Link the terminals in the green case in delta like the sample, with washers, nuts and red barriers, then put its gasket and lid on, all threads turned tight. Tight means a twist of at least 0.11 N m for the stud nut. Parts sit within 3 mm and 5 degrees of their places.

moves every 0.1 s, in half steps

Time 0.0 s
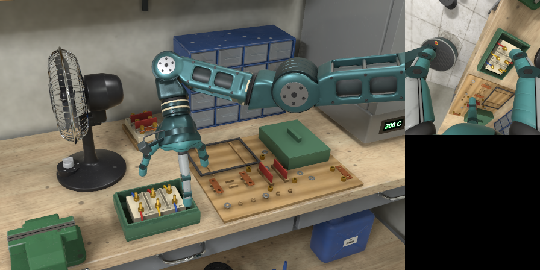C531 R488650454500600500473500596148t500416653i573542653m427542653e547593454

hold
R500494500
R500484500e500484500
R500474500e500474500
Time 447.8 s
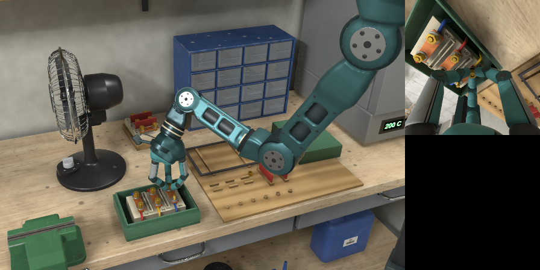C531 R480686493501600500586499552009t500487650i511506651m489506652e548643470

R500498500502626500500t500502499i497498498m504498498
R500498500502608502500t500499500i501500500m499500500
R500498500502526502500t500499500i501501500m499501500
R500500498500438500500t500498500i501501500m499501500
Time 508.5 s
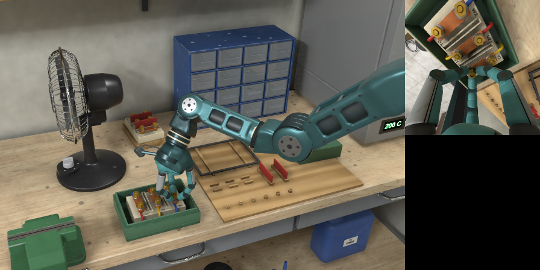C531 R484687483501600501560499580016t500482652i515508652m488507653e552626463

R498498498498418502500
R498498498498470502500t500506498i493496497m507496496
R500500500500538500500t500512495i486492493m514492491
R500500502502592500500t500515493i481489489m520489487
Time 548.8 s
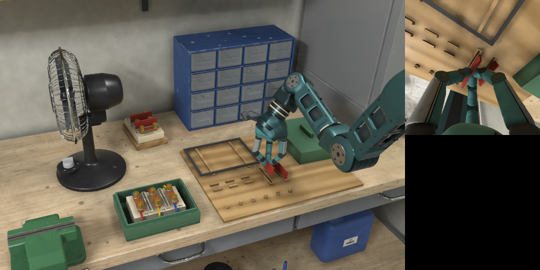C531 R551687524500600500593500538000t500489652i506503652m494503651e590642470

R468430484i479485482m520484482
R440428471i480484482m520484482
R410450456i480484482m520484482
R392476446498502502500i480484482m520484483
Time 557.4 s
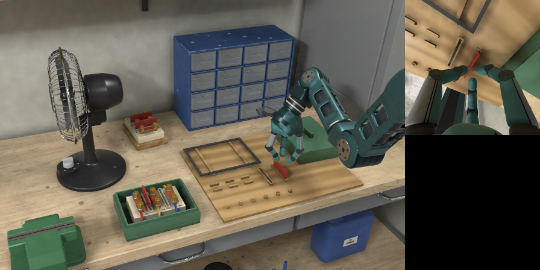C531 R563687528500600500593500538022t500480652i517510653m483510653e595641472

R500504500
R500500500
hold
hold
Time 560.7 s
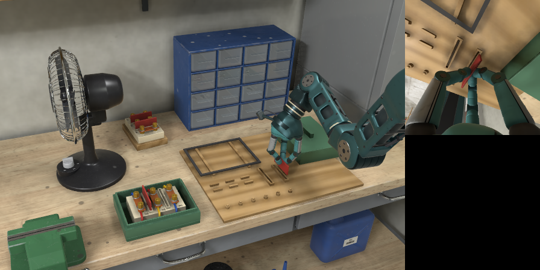C531 R563689528500600500593500538000t500489652i506503652m494503651e595641472

R500496500i478485482m521486483
Ri478485482m521485483
Ri478485482m521485483
Ri479485482m521485483
Ri479485482m521485483
Ri479485482m521485483
Ri479485482m521485483
R500498500i479484482m521485483
R500486500500502500500i479484482m520484483
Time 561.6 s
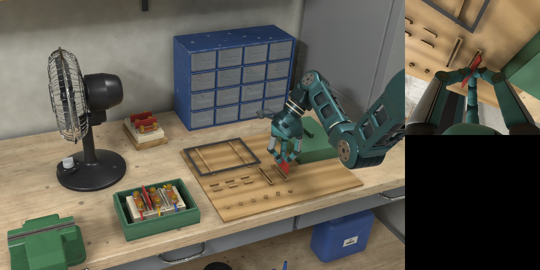C531 R563688528500600500593500538000t500489652i506503652m494503651e595641472

R496470497500506500500i479484482m520484483
R483446491500510502500i479484482m520484483
R467430482500514502500i480484482m520484483
R438436469500518502500i480484482m520484483
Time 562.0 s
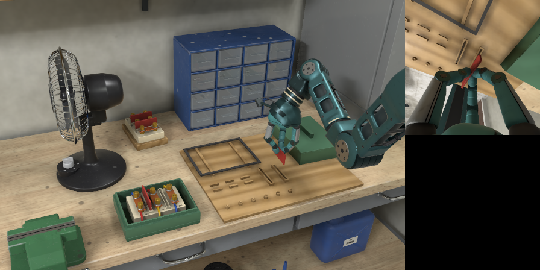C531 R558677526499600500595501530000t500489652i506503652m494503651e594641472

R412456456500518500500t500523486i480484482m520484483
R396480447500516500500i480483482m520484483
R390494446500512502500i480483482m520484483
R390500444499510504500i480483483m519483483
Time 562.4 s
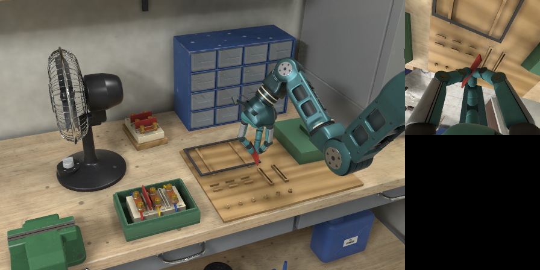C531 R537673516499600500598501520000t500489652i506503652m494503651e586642467

R392500446i480483483m519483484
R394500447500502502500i480483483m519483484
R392500446i480483483m519483484
R390500446500496502500i481483483m519483484
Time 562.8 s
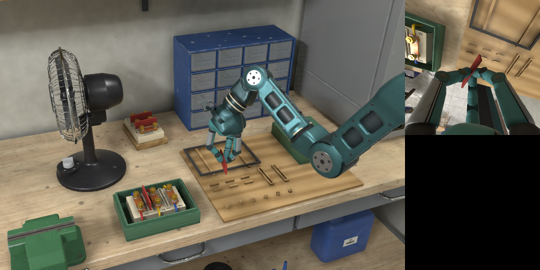C531 R515673505498600500598502518000t500489652i506503652m494503651e577641464

R390498446499490504500i481483483m519483484
R392498446499486504500i481483483m519483484
R394500445499484504500i481483483m519483484
R400500448500484502500i481483483m518483484
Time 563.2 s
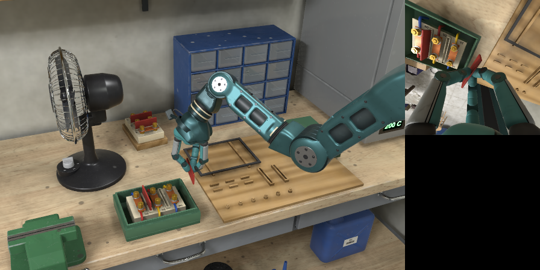C531 R492673494497600499596503528000t500489652i506503652m494503651e564635462

R409502453500484502500i481483483m518483484
R425508464502486502500i481483483m518483484
R442518471501488504500i481483483m518483484
R468526484500492502500i481483483m518483484
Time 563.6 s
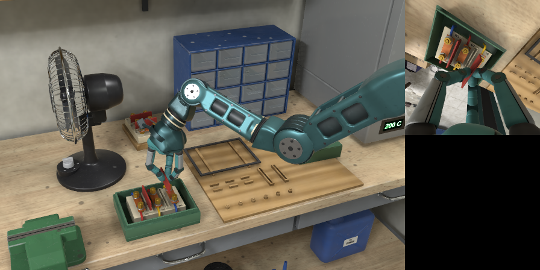C531 R478675486496600499593504537000t500489652i506503652m494503651e554629461

R489532494t500523485i482483483m518483484
R500528502i482483484m518483485
R502522500i482483484m518483485
R502514500i482483484m517483485
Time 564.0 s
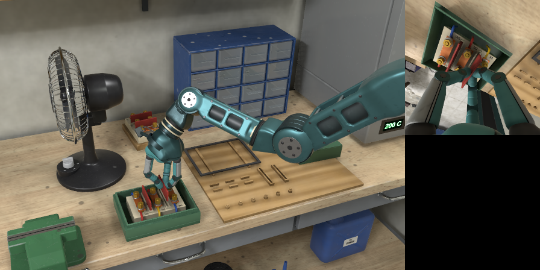C531 R477681486496600499593504537000t500489652i506503652m494503652e553628461

R500508500i482483484m517483485
Ri482483484m517483485
Ri482483484m517483485
Ri482482484m517483485
Ri482482484m517483485
Ri483482484m517482485
Rt500521488i476486481m524486481
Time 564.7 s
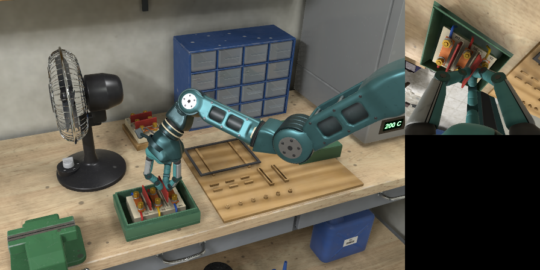C531 R477681486496600499593504537000t500489652i506503652m494503652e554628461

hold
hold
R500506500
R500510500500500498500
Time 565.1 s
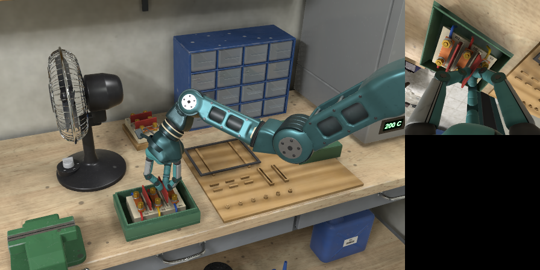C531 R477682486496600499593504537000t500489652i506503652m494503651e554628461

R500512500
R500510500
R500510500
R500510500
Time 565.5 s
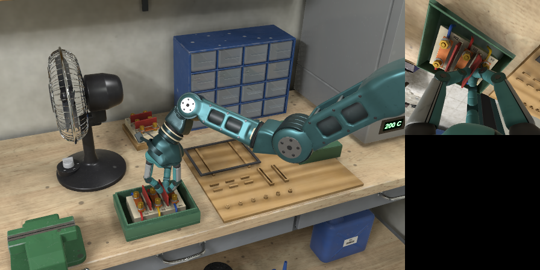C531 R477684486497600499593503537000t500489652i506503652m494503651e553628461

R500508500
R500508500
hold
hold
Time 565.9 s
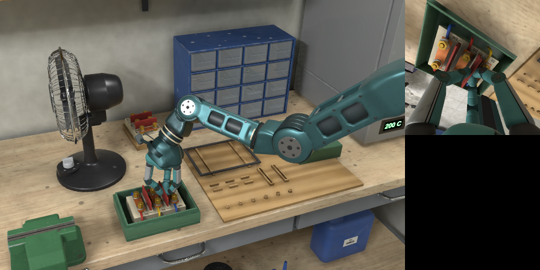C531 R477686486497600499593503537000t500489652i506503652m494503651e553628461

R500500500
hold
Rt500517491i481489486m519489486
Rt500506497i493496496m507496496
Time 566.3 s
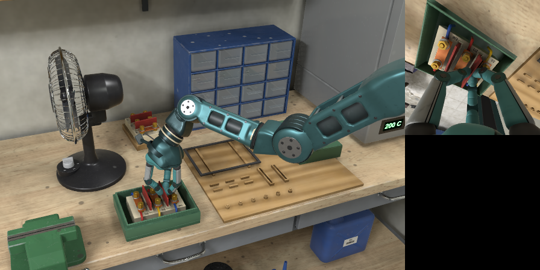C531 R477686486497600499593503537000t500488652i506503652m494503652e553628461

Rt500499500i501500500m499500500
Rt500499500
Rt500499500i501501500m499501500
Rt500499499i502501499m498501499
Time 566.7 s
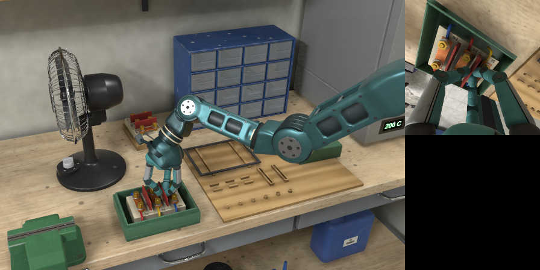C531 R477686486497600499593503537005t500485653i508505652m492504652e553628461

Rt500496499i506503500m494503500
Rt500495499i507504500m493504500
Rt500497500
Rt500501501
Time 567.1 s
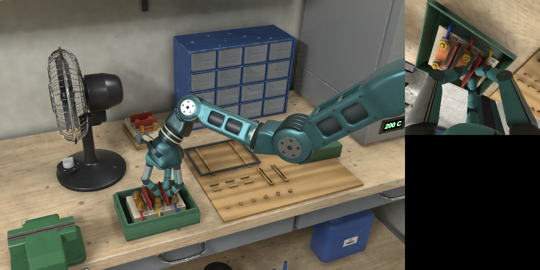C531 R477686486497600499593503537016t500481652i513508651m487508651e553628461

Rt500502500i502501501m498501501
R500490500
R502482500i502501502m498501502
R502478500
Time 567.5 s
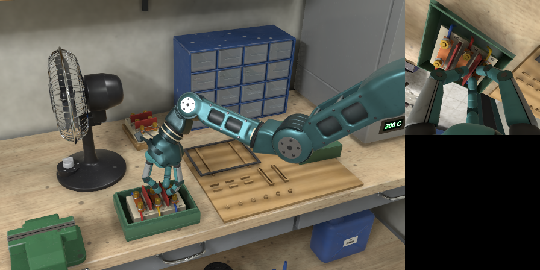C531 R477683486497600499593503537018t500483652i515509653m485509653e553628461

R500480500m500500501
Ri499500499m501499499
hold
R500500500
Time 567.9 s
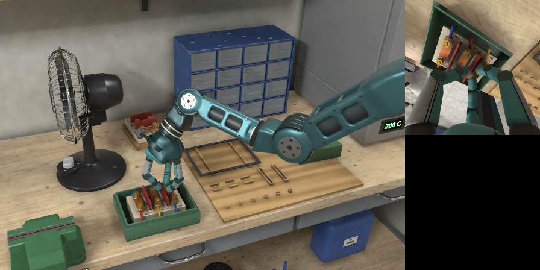C531 R477681486497600499593503537017t500483652i515508652m486508652e553628461

hold
hold
hold
R504486503500502500500t500498500i502501500m498501500
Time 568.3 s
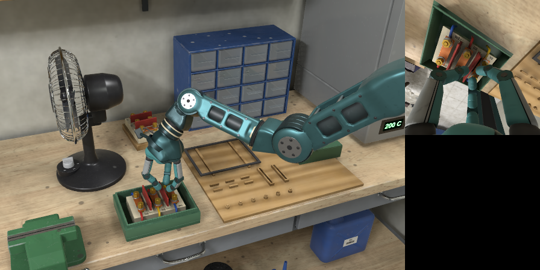C531 R477681486497600499593503537017t500483652i515508652m486508652e553628461

R510472510500504498500t500495500i504502500m495503500
R533464532500510498500
R559468555500516498500
R582480573500522500500
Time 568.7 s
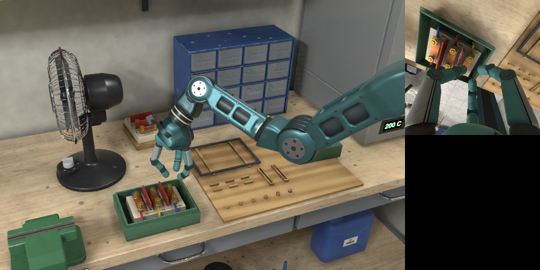C531 R486674494498600500596502529026t500478652i518510652m481511652e557630463

R593492583500524500500
R596498588498524498500
R594500588501522496500
R592500587501522496500
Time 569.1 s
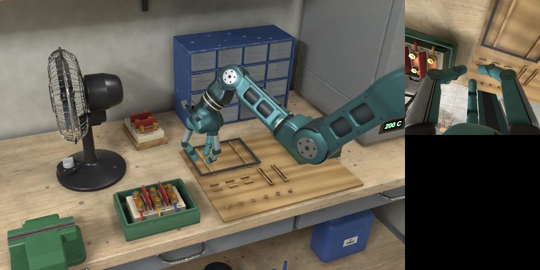C531 R505674512498600500599502513027t500478652i518511652m481511652e567634468

R595502586500522498500
R595506586500524498500
R591514583500524498500
R575536570500522498500
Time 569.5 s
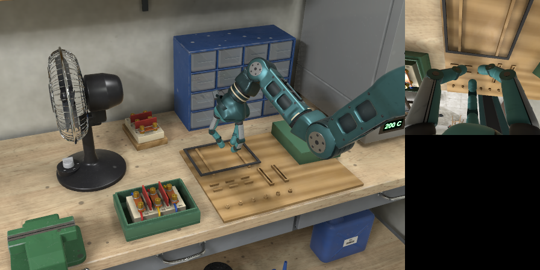C531 R524676529499600500600501496027t500478652i518511652m481511652e576635474

R556558552500518498500
R533570530500514498500
R514562515502512498500
R504546503
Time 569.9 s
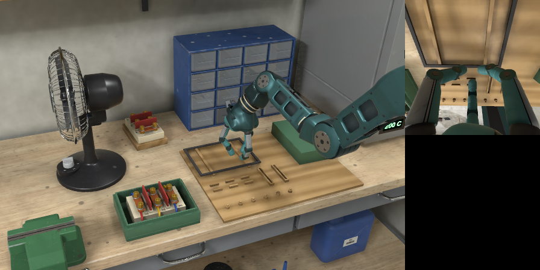C531 R531689535500600500599500486027t500478652i518511652m481511652e580636475

R500530498
R500514498500500500500
hold
hold
hold
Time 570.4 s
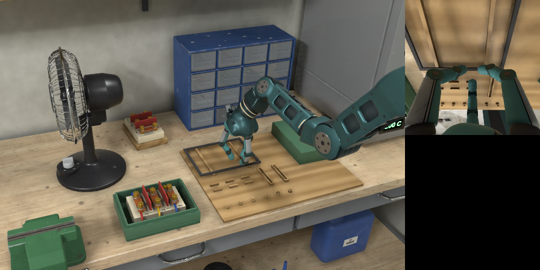C531 R531691535500600500599500486027t500478652i518511652m481511652e581636475

hold
R498506500
R498512500
R496514499
R496514499
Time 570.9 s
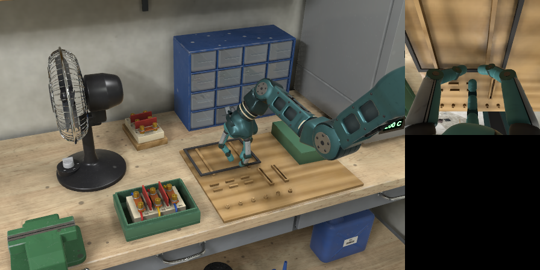C531 R530693535500600500599500486027t500478652i518511652m481511652e580636475

R498516500
R500520498
R500522500
R500522500
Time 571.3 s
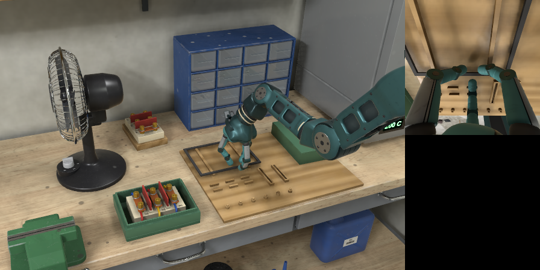C531 R530697534500600500599500486027t500478652i518511652m481511652e580636475

R500512500
hold
hold
Rt500502500i498499500m502499500
Rt500504500i496498500m504498500
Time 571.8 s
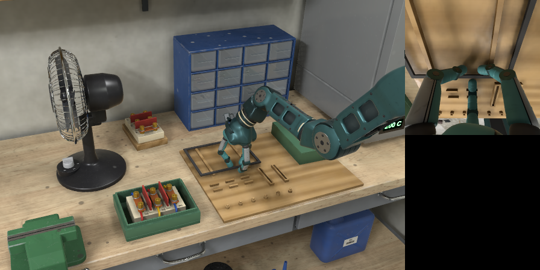C531 R530699534500600500599500486025t500479652i517510652m482511652e580636475

hold
Rt500504500i496498500m504498500
Rt500504500i496498500m504498500
Rt500504500i496498500m504498500
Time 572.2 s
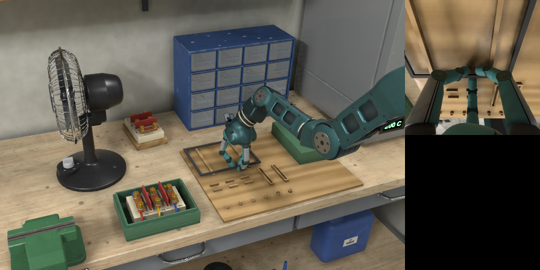C531 R530699534500600500599500486014t500485652i513507652m486508652e580636475

Rt500504500i496498500m504498500
Rt500504500i496497500m500500499
Rt500503498i494497497m506497497
Rt500512493i483490489m518489489
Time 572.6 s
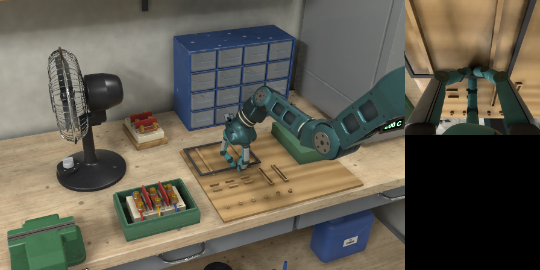C531 R530699534500600500599500486008t500488651i509505652m487508652e580636475

Rt500520487i474485478m529483479
Rt500521486i472484476m531482475
Ri475486478
R500494500i476486479
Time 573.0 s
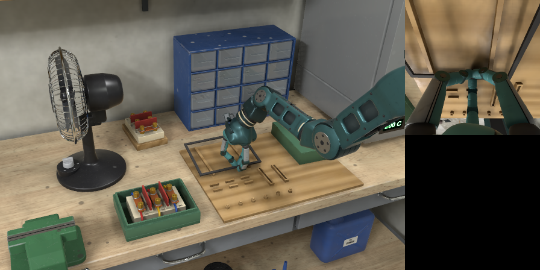C531 R530699534500600500599500486002t500493648i505503649m487507652e580636475

R500490500t500517489
R500484500
R500482500
R500476500
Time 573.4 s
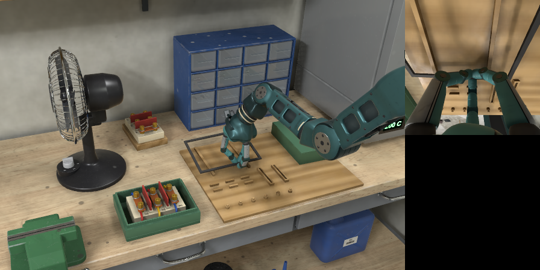C531 R530695535500600500599500486002t500493648i505503649m487507652e580636475

R500474500
R500478500
R500484500
hold
